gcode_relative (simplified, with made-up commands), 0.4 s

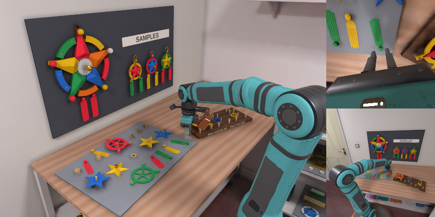R 386 -273 59, 0 0 -100, 9 -100 0, 26. Camera 85 719 708, 36 -82 -44, -92 -39 -1

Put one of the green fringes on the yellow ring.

G91 G1 X0.0 Y0.4 Z-9.8 A0.0 B0.1 C-0.4 S26.0
